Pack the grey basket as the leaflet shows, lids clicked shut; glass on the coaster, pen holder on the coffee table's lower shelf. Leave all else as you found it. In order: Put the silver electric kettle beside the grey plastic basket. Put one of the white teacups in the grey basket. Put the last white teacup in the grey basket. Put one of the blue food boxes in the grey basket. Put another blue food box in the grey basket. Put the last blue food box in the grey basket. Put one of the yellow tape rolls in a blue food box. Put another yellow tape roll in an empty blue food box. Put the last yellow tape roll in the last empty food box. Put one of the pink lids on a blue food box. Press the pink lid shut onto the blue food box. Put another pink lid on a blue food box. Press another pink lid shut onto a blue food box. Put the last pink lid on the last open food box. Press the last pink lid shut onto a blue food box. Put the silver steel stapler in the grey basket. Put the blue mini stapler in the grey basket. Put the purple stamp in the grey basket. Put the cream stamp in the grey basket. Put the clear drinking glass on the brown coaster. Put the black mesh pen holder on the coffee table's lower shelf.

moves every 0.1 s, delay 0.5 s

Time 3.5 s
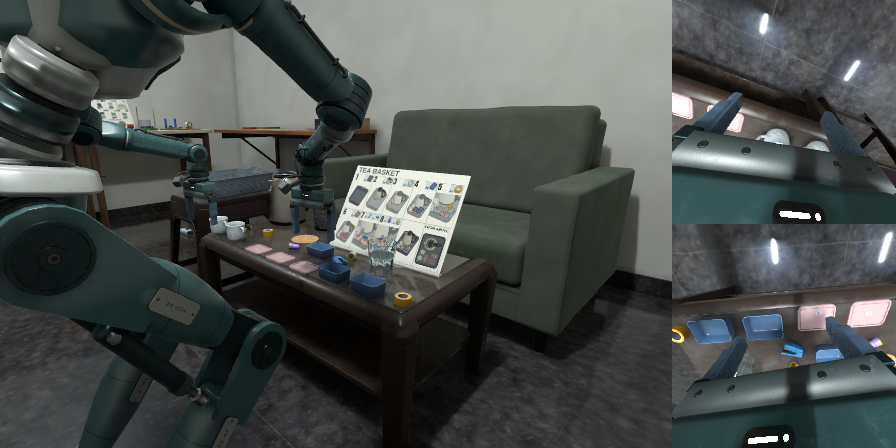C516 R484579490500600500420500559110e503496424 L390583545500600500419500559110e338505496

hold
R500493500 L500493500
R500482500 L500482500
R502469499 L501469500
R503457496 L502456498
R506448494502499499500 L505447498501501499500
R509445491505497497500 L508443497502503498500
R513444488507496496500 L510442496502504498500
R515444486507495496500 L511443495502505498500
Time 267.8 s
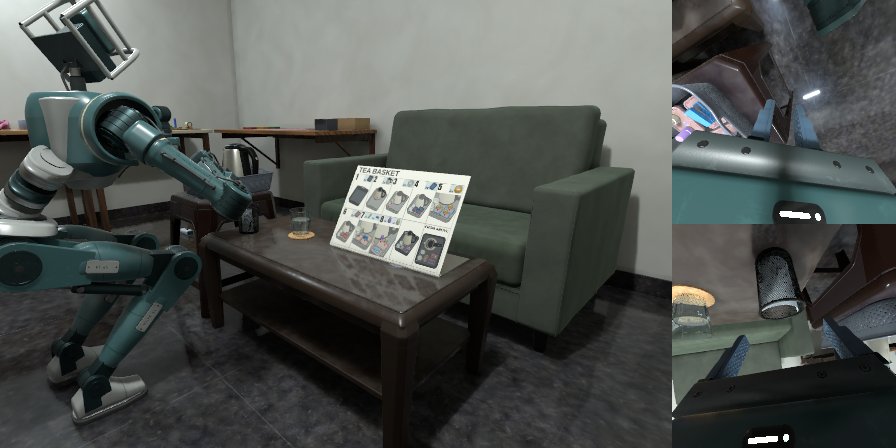C516 R408570593531564570409500541104e430555494 L331551626500600500401500487027e257505640

R504520509514493494500
R504516514508496497500e491510502
R505514517e497507513
R506510520
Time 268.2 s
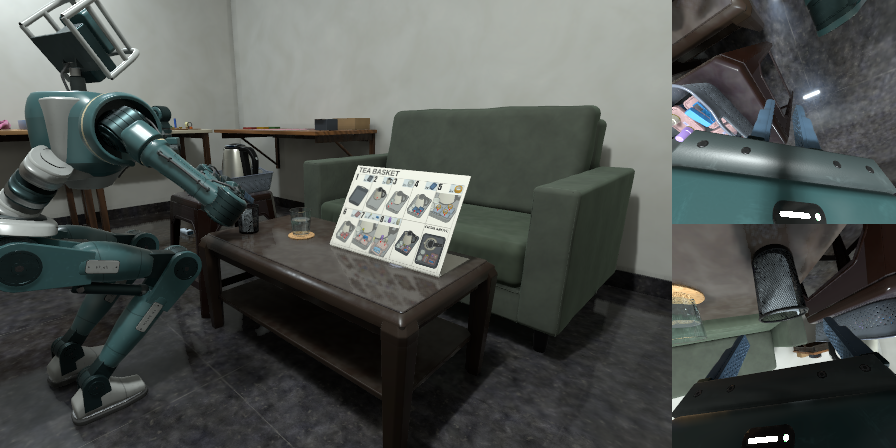C516 R410576593530550582406499535104e428557482 L331551626500600500401500487027e257505640

R505509520
R505507519
R504506516500500500497
R502503509500500500497
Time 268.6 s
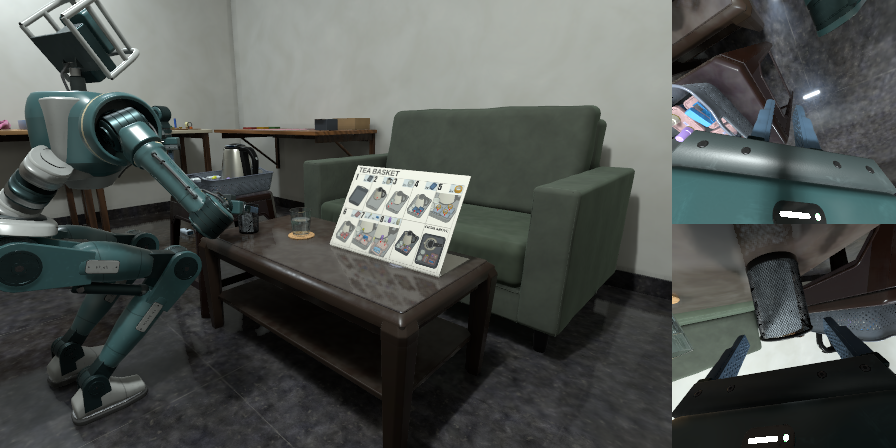C516 R412585597524529593403500525104e422562475 L331551626500600500401500487027e257505640

R501501502499500500497
R500500500
R500499500500500500497
hold
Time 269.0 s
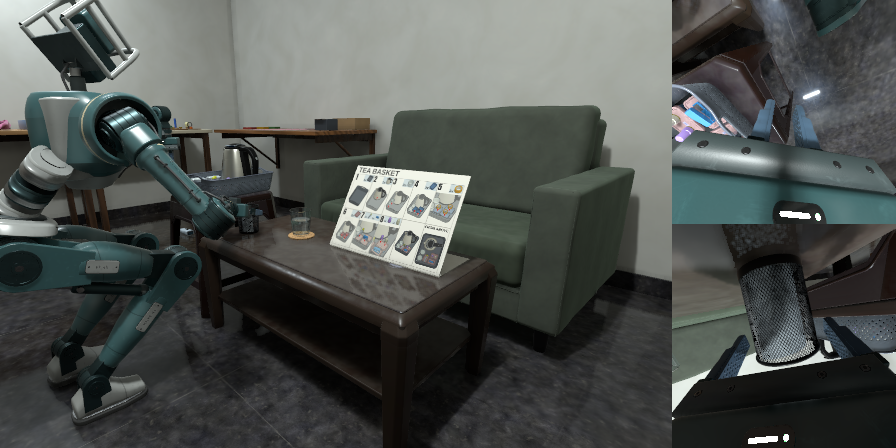C516 R414589606524529593403500524104e421565483 L331551626500600500401500487027e257505640

R500500500500500500497
hold
R500500500500500500497
hold
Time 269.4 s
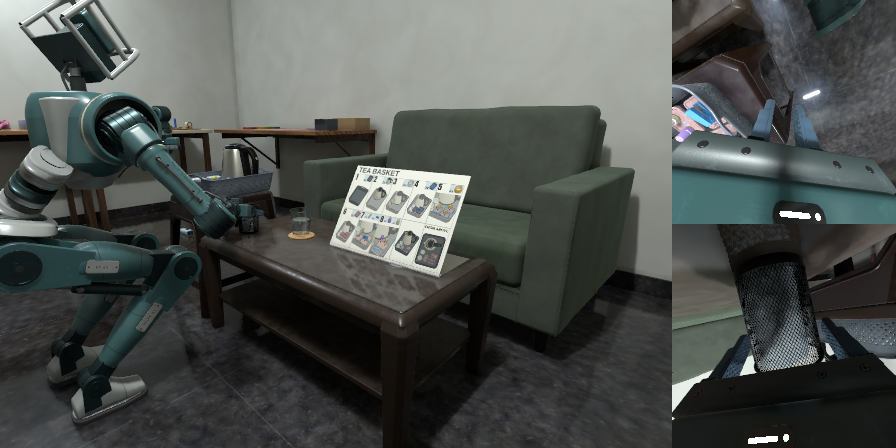C516 R415590608523530593403501524098e421565485 L331551626500600500401500487027e257505640

R500500500500500500497
hold
R500500500500500500497
hold
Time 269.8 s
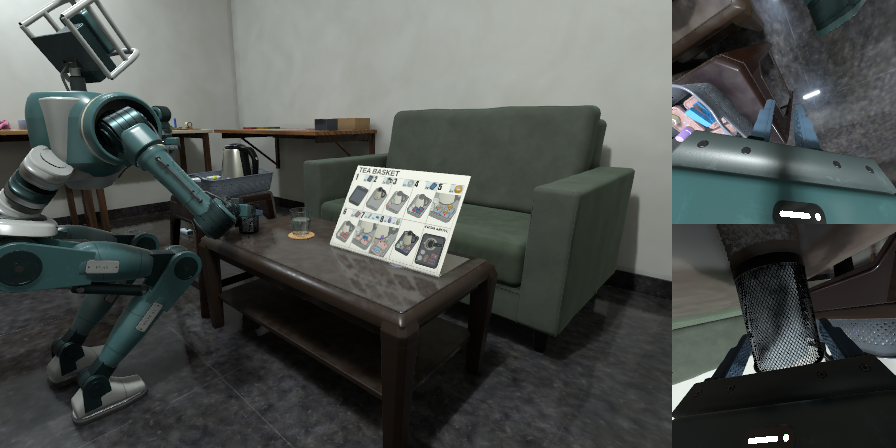C516 R415590608523529593403500524092e421565485 L331551626500600500401500487027e257505640

R500500500500500500497
hold
R500500500500500500497
R500500500500500500497
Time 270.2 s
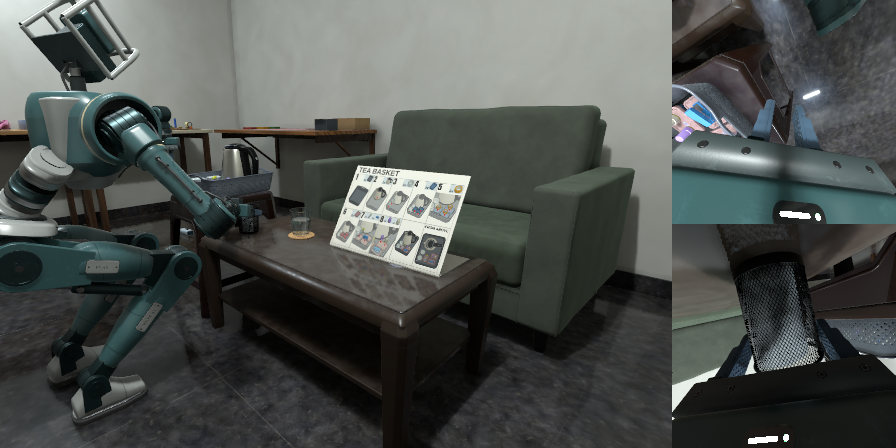C516 R415590608523529593403500524086e421565485 L331551626500600500401500487027e257505640

R500500500500500500497
R500500500500500500497
R500500500500500500497
R500500500500500500497
R500500500500500500497e492507497
R500500500500500500497e484513495
R500500500500500500497e481515495
R500500500e481515496
R500500500500500500497e480514496
R500494498e488507496
R501486496e501499496
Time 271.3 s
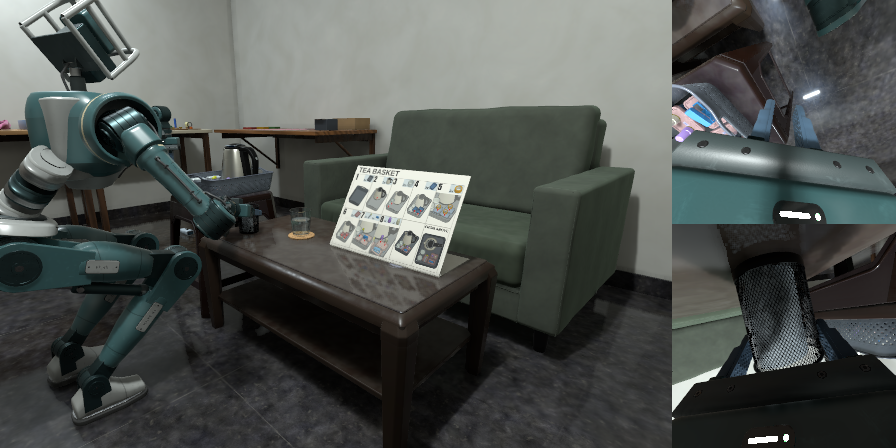C516 R415590608523529593403501524083e419566485 L331551626500600500401500487027e257505640

R503485486501502500497e506494487
R506488472501503501497e503493473
R509494459500504501497e497491460
R510498451500505500497e493489453
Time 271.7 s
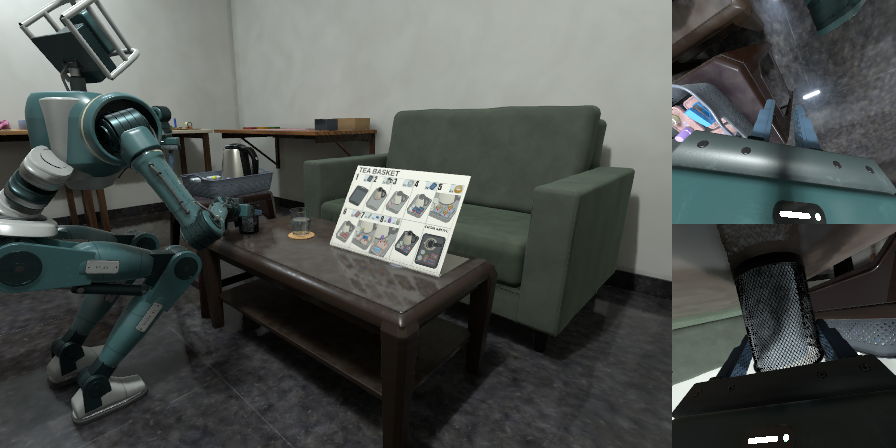C516 R415590608523530593403500524083e411573483 L331551626500600500401500487027e257505640

R510500448500505500497e489485450
R510501448500505500497e486482450
R511501448501506499497e483479452
R511501448501506500497e479477453
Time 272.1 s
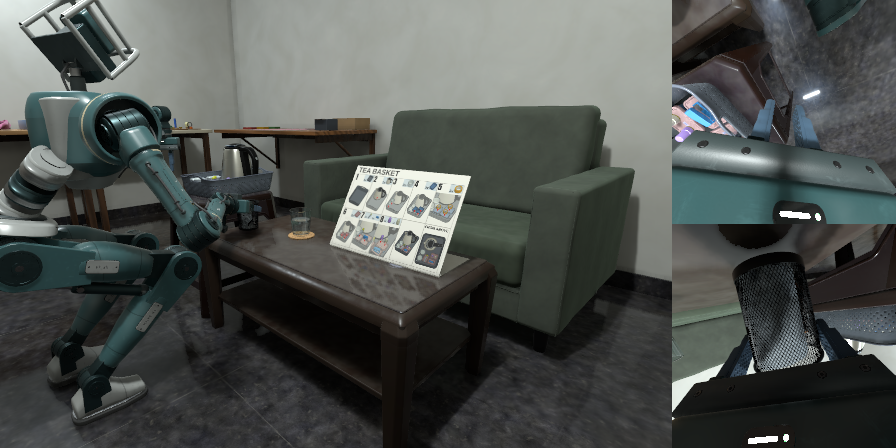C516 R416585601525529592404500526083e412571476 L331551626500600500401500487027e257505640

R511501447500506500497
R511501447500506500497
R511501447500505500497
R511502447500506500497
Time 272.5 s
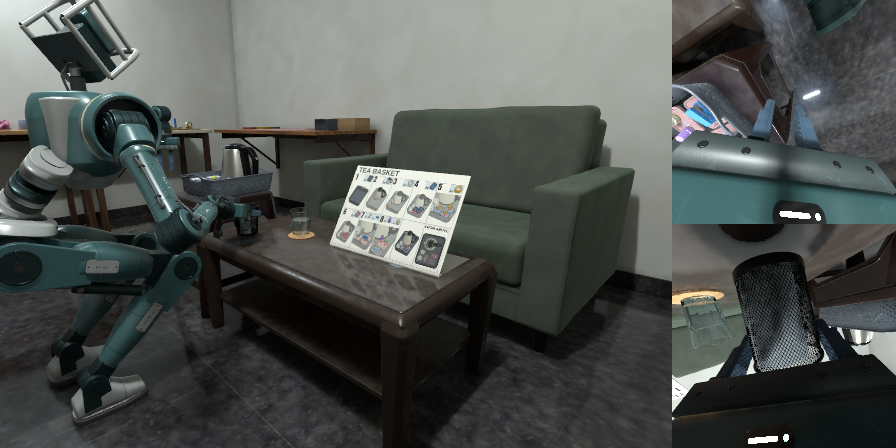C516 R420584579532530590406500533083e408564454 L331551626500600500401500487027e257505640

R511502447500506500497
R511502446500506499497
R511502445500506499497
R511502446500506500497
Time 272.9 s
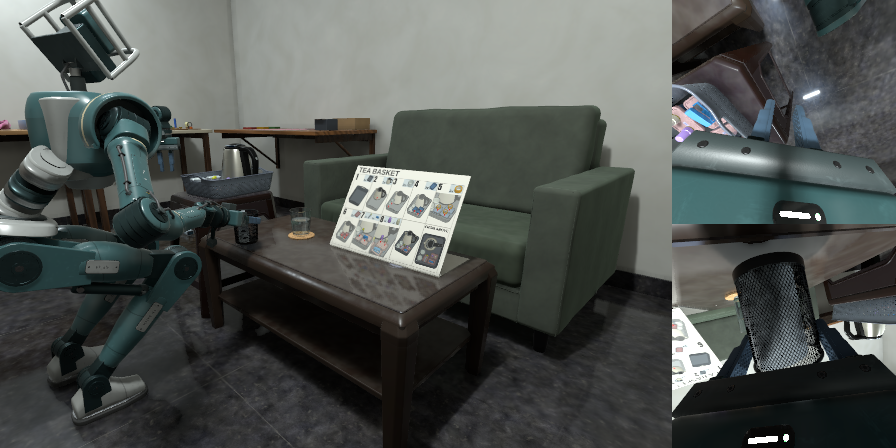C516 R425584556539529587409500541083e397553434 L331551626500600500401500487027e257505640

R510506449500506500497e448497505
R509513453500506500500
R506527467
R504542484
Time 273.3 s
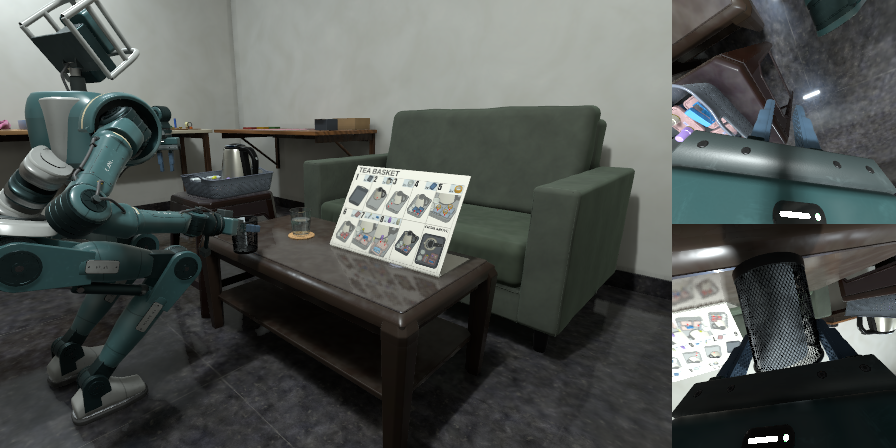C516 R429585533545529584412500548083e373544422 L331551626500600500401500487027e257505640

R502550496
R500552500
R499553500
R499553500
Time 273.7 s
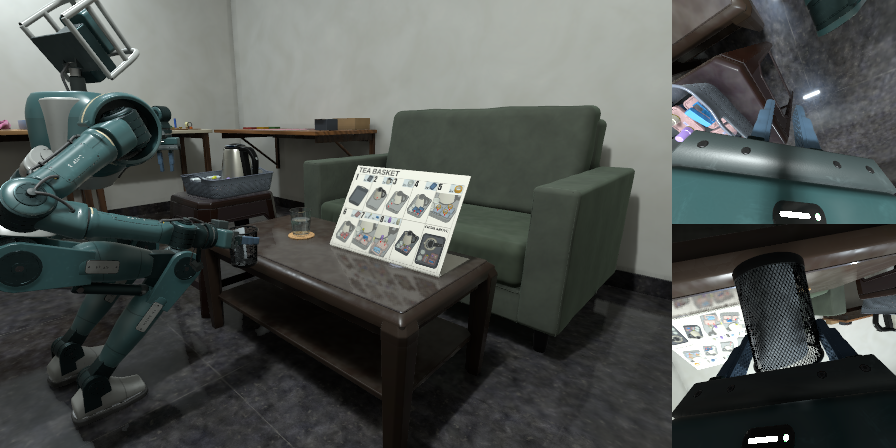C516 R434588510552530580416500555083e350542423 L331551626500600500401500487027e257505640

R500553500
R500553501
R502551503
R505547506
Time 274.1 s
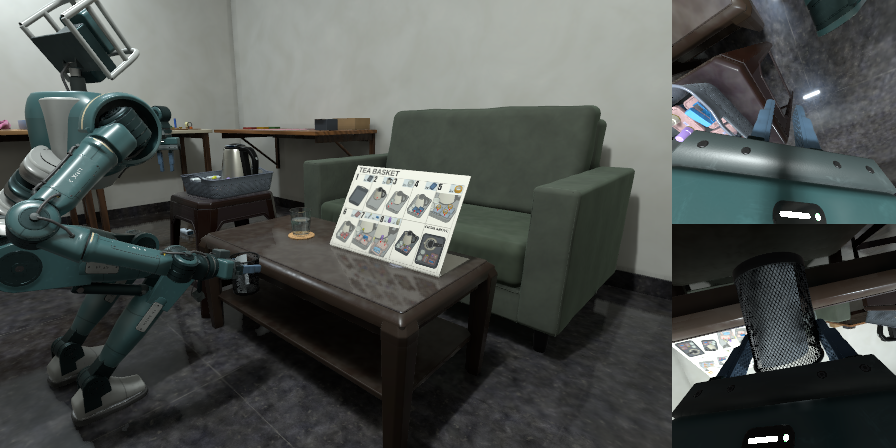C516 R435608506553529579417500556083e346556433 L331551626500600500401500487027e257505640

R512536512e527518520
R518524518e530512513
R522513521e529508509
R524505524e525507510
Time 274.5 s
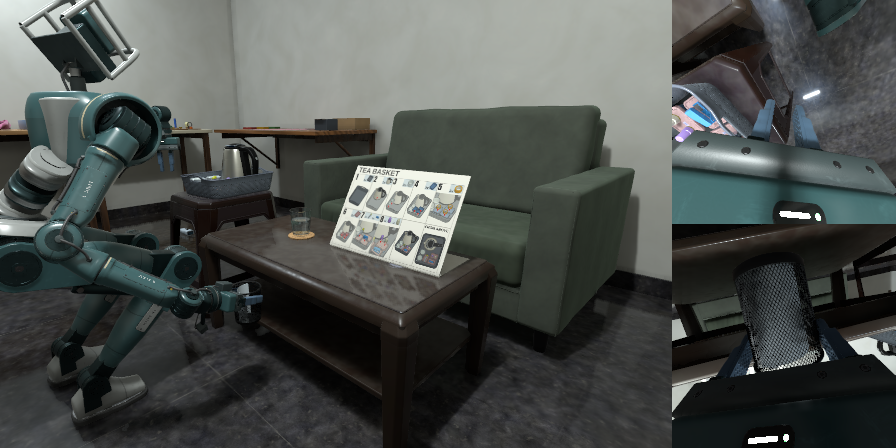C516 R435632506553529580417500556083e349569446 L331551626500600500401500487027e257505640

R524502524
R522501523
R520501521
R518502518
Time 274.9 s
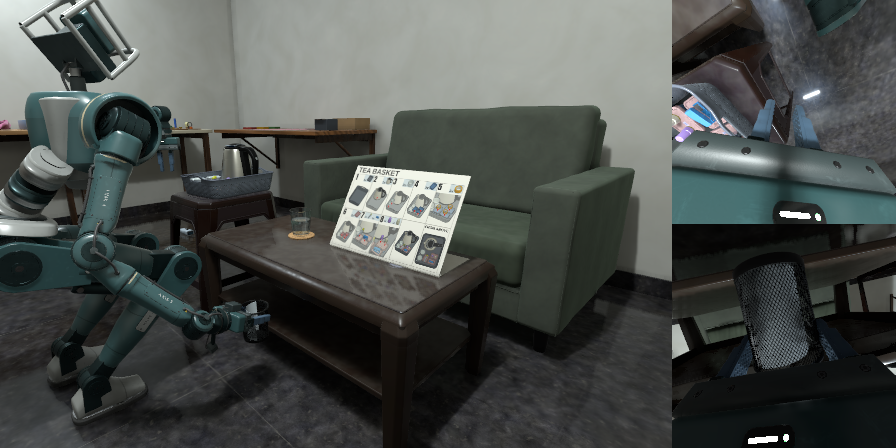C516 R440648511553529579417500556083e360577456 L331551626500600500401500487027e257505640

R517502517
R516502517
R517501517
R517502517
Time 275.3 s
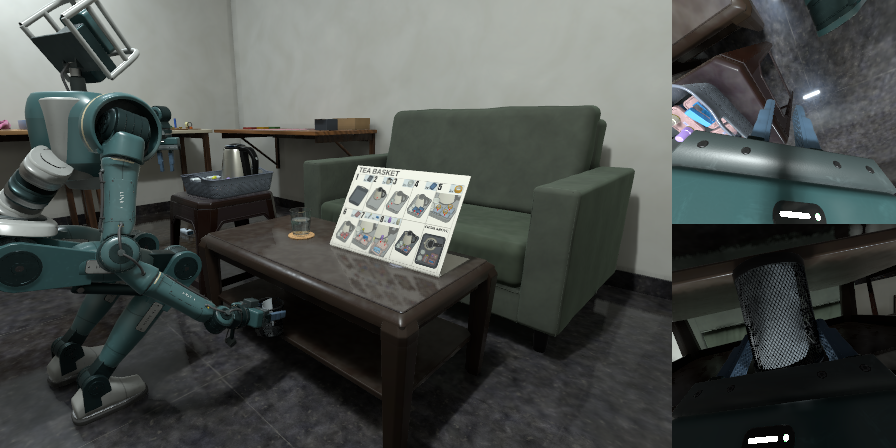C516 R450649522553529579417500556083e370580461 L331551626500600500401500487027e257505640

R515502516
R513501514
R509501509
hold
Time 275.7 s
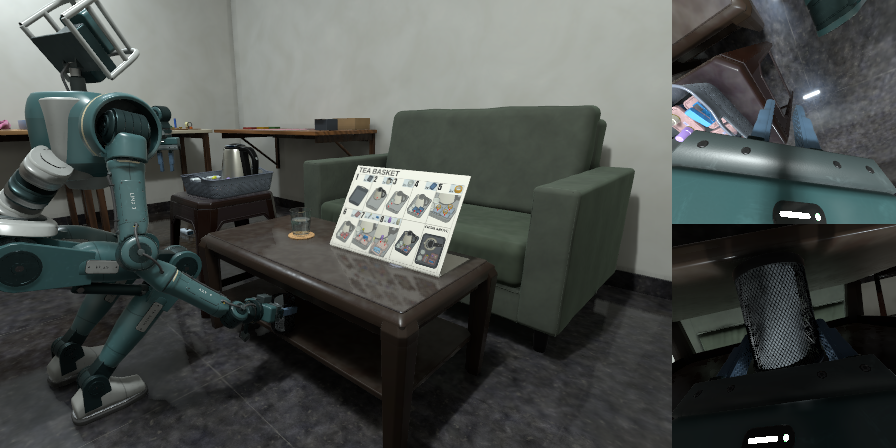C516 R458650530553529579417500556083e378582467 L331551626500600500401500487027e257505640

hold
R500499500
hold
R500500500
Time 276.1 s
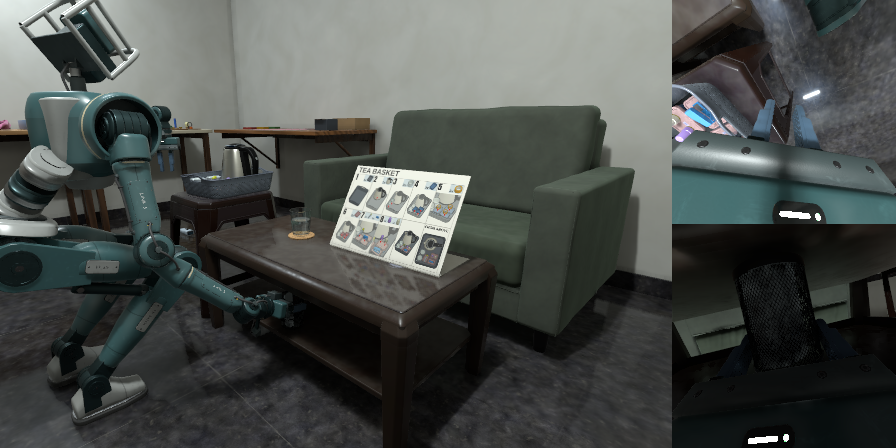C516 R465651537553529579417500556083e385583474 L331551626500600500401500487027e257505640

R500503500501500500500
R500504500
R500503500
R500503500
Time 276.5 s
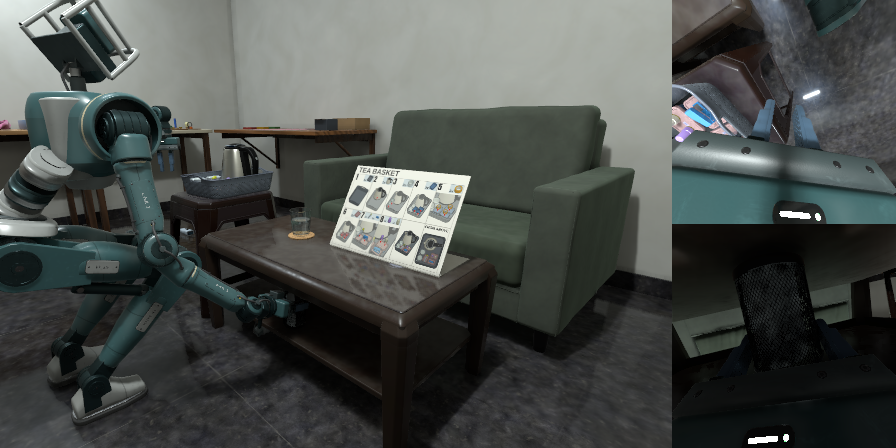C516 R465651538553530579417500556083e386582475 L331551626500600500401500487027e257505640

R500503500
R500502500
R500500500
hold
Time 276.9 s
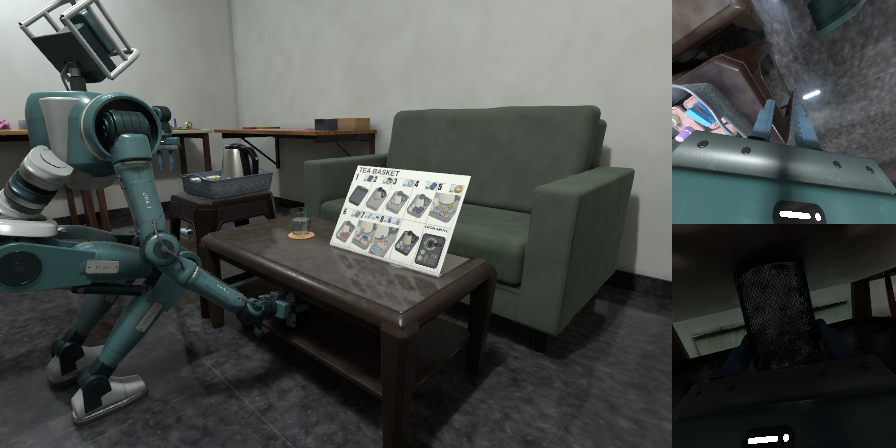C516 R466652538553529579417500556083e386583476 L331551626500600500401500487027e257505640

R500500500500500500497
R500500500500500500497
R500500500500500500497
R500500500500500500497
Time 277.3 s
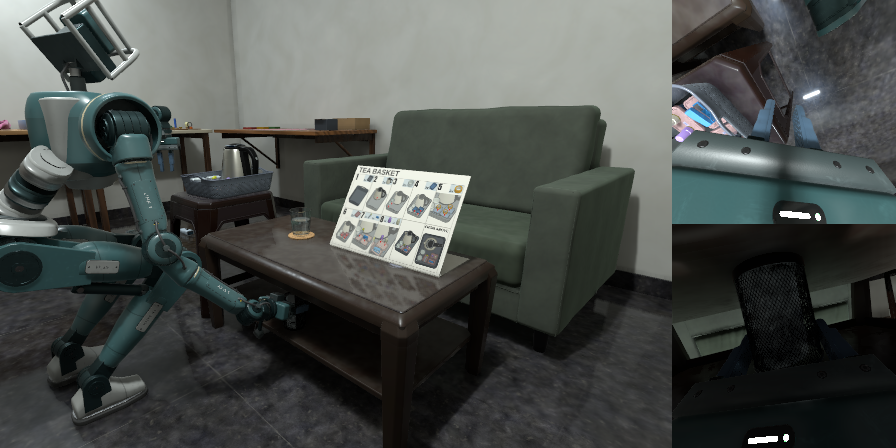C516 R466653538553529580417500556083e387583478 L331551626500600500401500487027e257505640

R500500500500500500517
hold
hold
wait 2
R496498495
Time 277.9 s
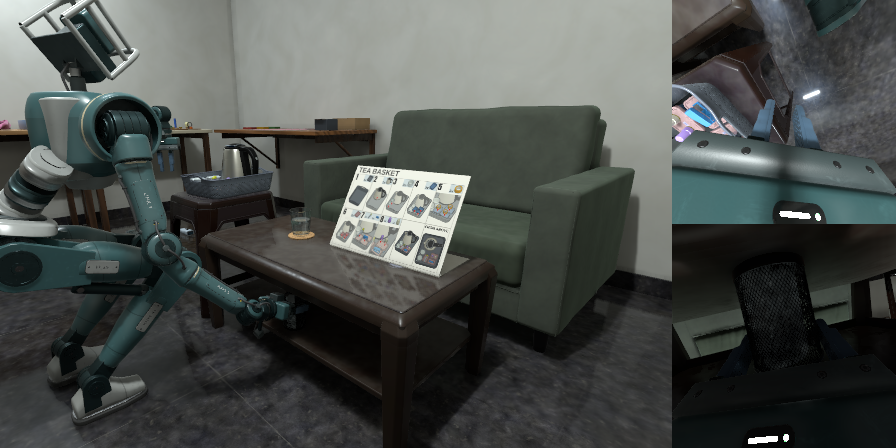C516 R466653538554529579417500556083e387583477 L331551626500600500401500487027e257505640

R491495487
R488493481
R487493479
R484492475
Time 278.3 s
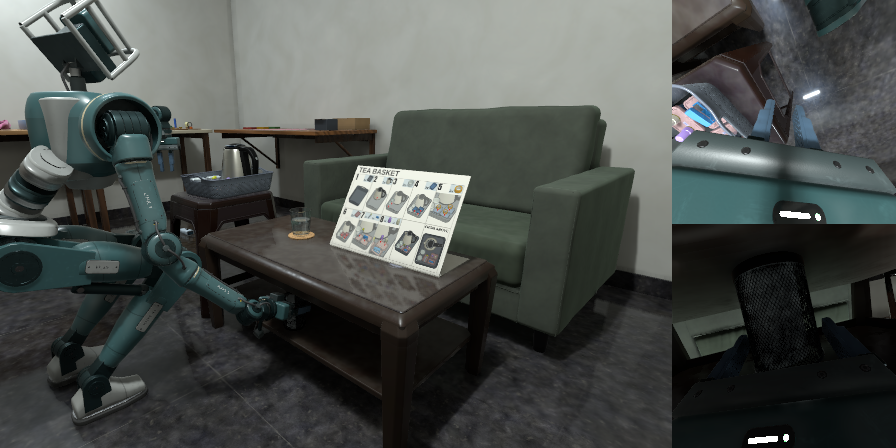C516 R466653538554529579417500556100e387583477 L331551626500600500401500487027e257505640

R480489471
R477488467
R477488466
R480489470
